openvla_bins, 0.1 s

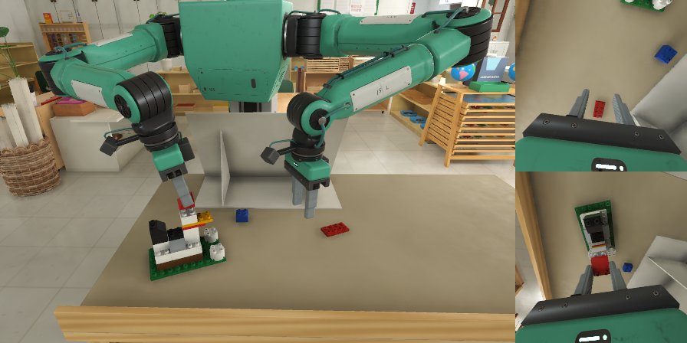R -148 49 608, 21 84 51, -35 -42 84, 30. L 101 76 659, 1 89 45, -36 -41 84, 46. Base. Camera 1211, -1 -89 -45

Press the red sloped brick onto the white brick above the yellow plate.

128 128 128 128 128 128 40 128 128 128 128 128 128 106 128 128 128
